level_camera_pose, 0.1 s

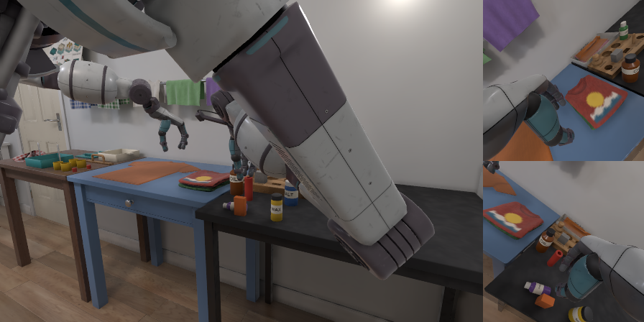R 3 210 808, 1 100 0, 42 0 91, 30, tips 22 33 153, 30 83 155, 6 83 154. L -289 164 1092, 0 100 -1, -68 0 -73, 60, tips 22 -18 153, 30 -98 154, 6 -98 154. Base. Camera 1120, 0 21 98, 100 1 0
R501552452501600500542500591030t500500500i500500500m500500500 L428541523500600499432500427060t500500500i500500500m500500500 B500500500

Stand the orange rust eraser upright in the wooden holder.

R498558445501600499542500591030t500500499i500501500 L428541523500600500432500427060i500499500
